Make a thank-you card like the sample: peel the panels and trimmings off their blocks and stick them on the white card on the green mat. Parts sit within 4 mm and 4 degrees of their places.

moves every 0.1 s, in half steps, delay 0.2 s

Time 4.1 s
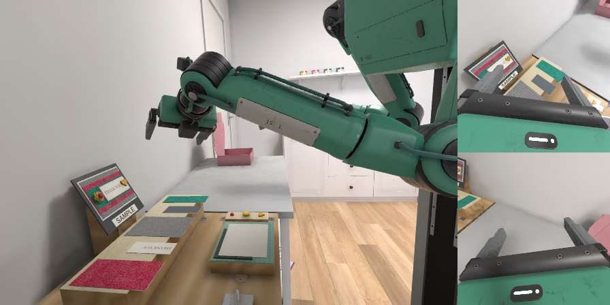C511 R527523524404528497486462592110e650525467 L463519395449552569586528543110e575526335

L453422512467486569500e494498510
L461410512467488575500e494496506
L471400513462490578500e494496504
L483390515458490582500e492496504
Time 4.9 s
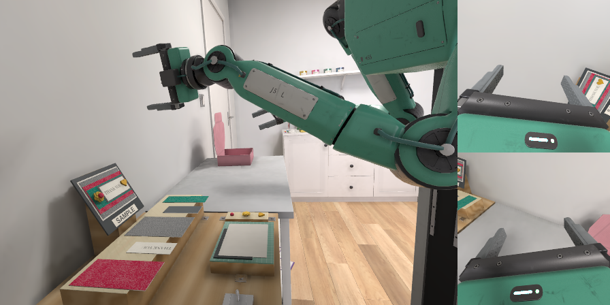C511 R527523524404528497486462592110e650525467 L449483402409497541501599510110e572525337

L538430538430496589500e487490481
L550452548426498591500
L561476563422502591500
L571498571418508590500e481484473
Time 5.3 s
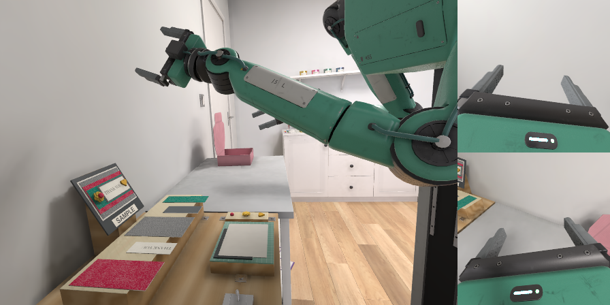C511 R527524524404528497486463592110e650525467 L456465411424460552437565457110e568522333

L579522576416512588500e483484473
L581550576416516584500e483482475
L579570568418518582500e479480475
L572588553418520580500e479480475
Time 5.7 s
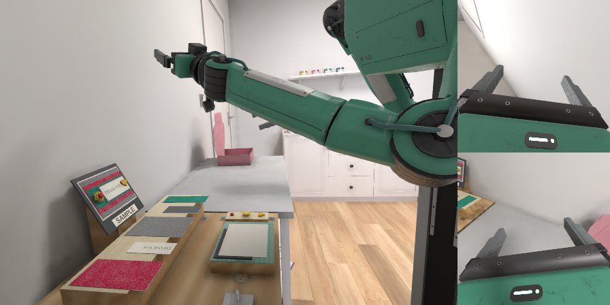C511 R527523524404528497486462592110e650525467 L470468425452460578416493445110e566520329

L561596535418522576500e477478477
L545598516419522570500e475474477
L530598497421520567500e475474479
L515592481425518563500e477474481
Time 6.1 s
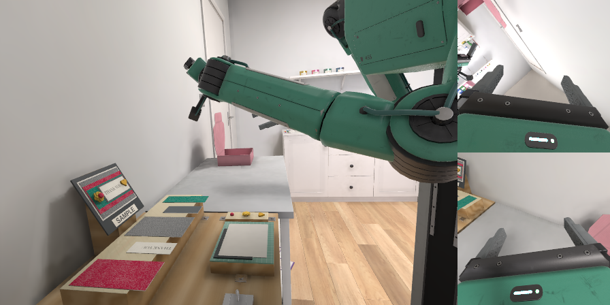C511 R527523524404528497486463592110e650525467 L483487436479496598436425484110e562516324

L501584468429516557500e477474481
L488574455432514553500e475472483
L478566445432512551500e477474485
L469552437434510547500e479474485
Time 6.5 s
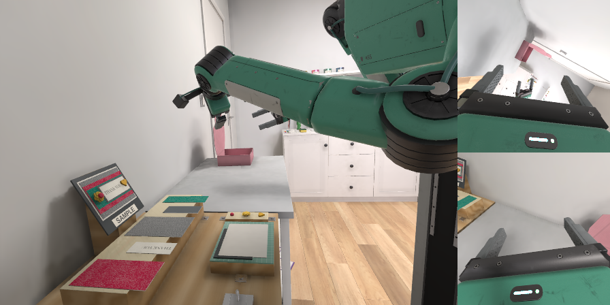C511 R527523524404528497486463592110e650525467 L485506432483541589475410537110e557511320

L465540430438508541500e481474487
L463528426442506537500e483476487
L461518426446504534500e485478487
L461508428451500530500e486480489
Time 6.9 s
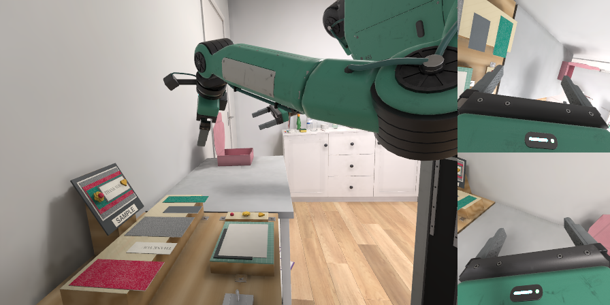C511 R527523524404528497486462592110e651525467 L478517418470571564506435576110e553506316

L465498430453500528500e486480491
L469494437457498524500e488484491
L473490443463498520500e490486494
L476486449469498517500e492486494
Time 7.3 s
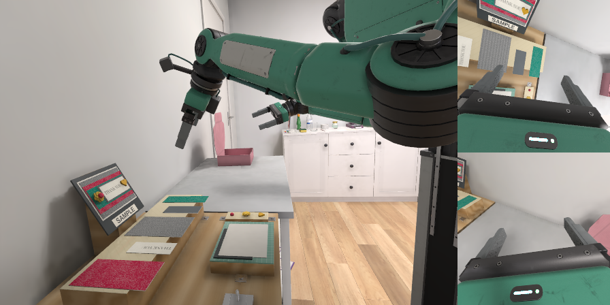C511 R527523524404528497486462592110e651525467 L470519403454581536517469593110e550501314

L482486455473498515500e494488494
L486486463477498513500e494492496
L489488471484496509500e496494498
L493490480490498506500e496494498
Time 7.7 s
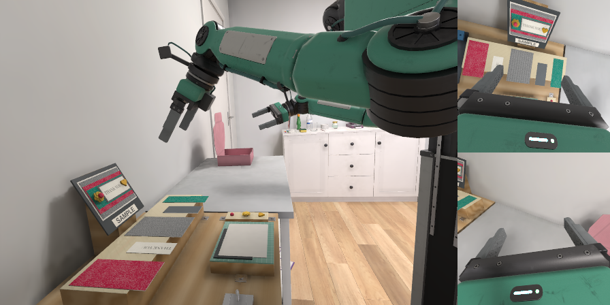C511 R527523524404528497486462592110e651525467 L465516393444581517518492598110e548499312

L497494488494498504500e498496498
hold
L502498498500500500500
hold
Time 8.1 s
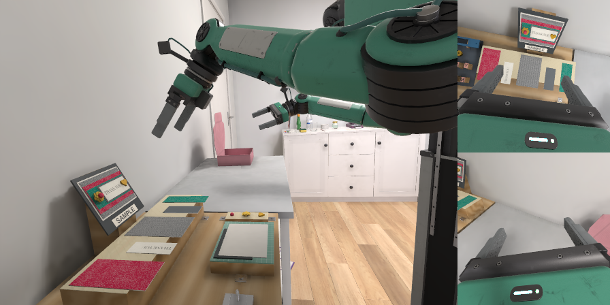C511 R527523524404528497486462592110e651525467 L463515389440580510516500599110e548497312

hold
L504498500
hold
L506498500
L506496498
hold
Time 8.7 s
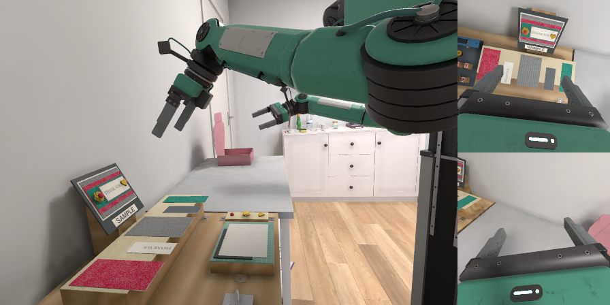C511 R527523524404528497486462592110e651525467 L463515389441580510517500599110e548497312

hold
hold
R502500498 L502500500
R502508498e498510500 L502508500e500510502
R502520500e498522502 L504520500e500522502
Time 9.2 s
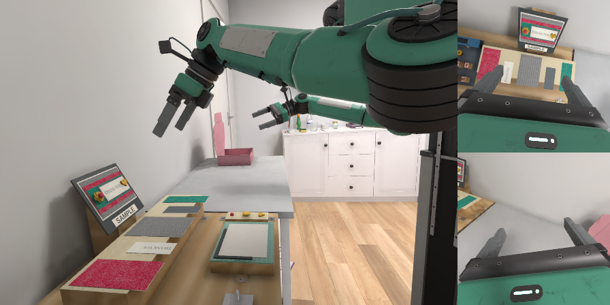C511 R527523524404528497486462592110e651525467 L463514389441580510517500599110e548497311

R502530500e498536502 L504532498e500536500
R502540498e498542500 L502540498e500542500
R502550498e498544496 L502550498e502548500
R504550498e498542498 L502548498e502546500
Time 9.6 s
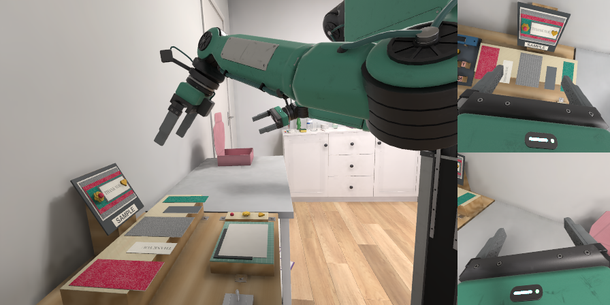C511 R527529524404528497486462592110e650529467 L464520389441580510517500599110e548502311

R504544498e500542500 L502544498e500544500
R504540500e500544502 L502538498e498542500
R502542500e498546502 L502542500e500544500
R502542498e498546500 L502544500e500544500
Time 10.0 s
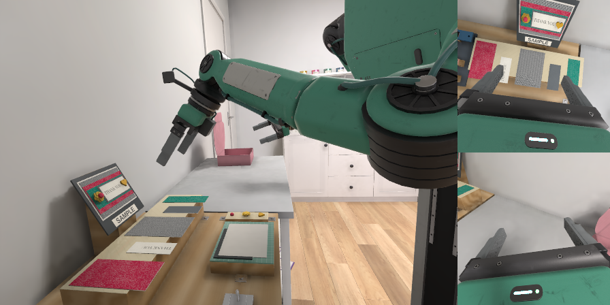C511 R528540523404528497486462592110e651538466 L463530389441580510517500599110e548511311

R502542498e498544500 L502542500e500544500
R502540498e498544502 L502540498e500542500
R502540500e498544502 L504538498e500542500
R502540500e498544502 L504540498e500542500
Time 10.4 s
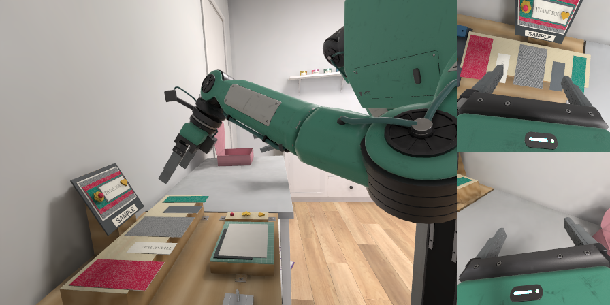C511 R527549523404528497486462592110e650547466 L463540389441580510517500599110e548521312

R502540500e498544502 L502540500e500542500
R502540498e500542500 L502542500e500542502
R502538498e500542500 L502538500e500540502
R502536498e500542502 L502536498e498540500
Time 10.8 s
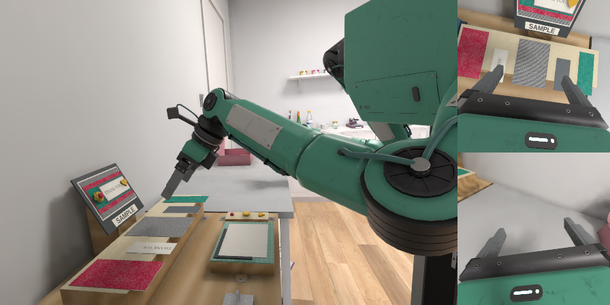C511 R527558524404528497486462592110e650557466 L464549389441580510517500599110e548530311

R502530500e500544504 L502528498e496538500
R502518500e500532504 L502518498e496528500
R502506498
hold
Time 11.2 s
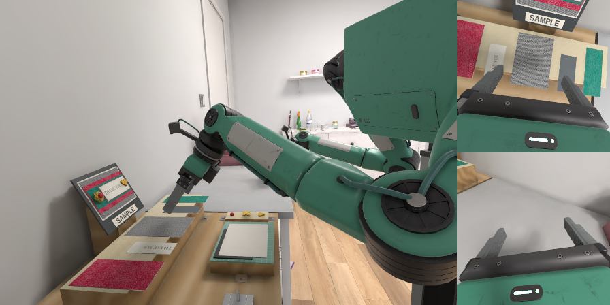C511 R527566524404528497486463592110e650566467 L464557389441580510517500599110e548539311

hold
hold
hold
R502498500 L502514498
L502530498
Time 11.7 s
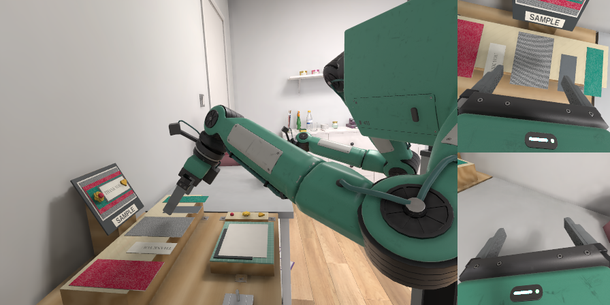C511 R527566523404528497486462592110e650567467 L464557389441580510517500599110e548540311

L502542496
L502546496
L502546498
L502542498
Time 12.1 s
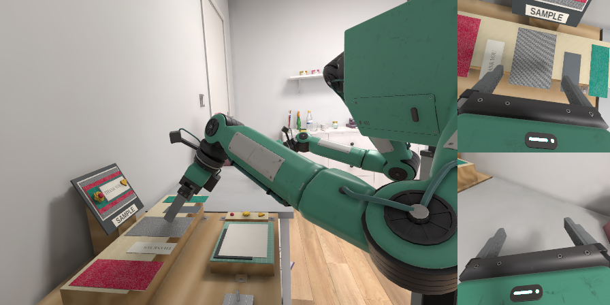C511 R527566524404528497486463592110e650567467 L463562389441580510516500599110e549542311

L502530498
L504520498
L504510500
L502502500
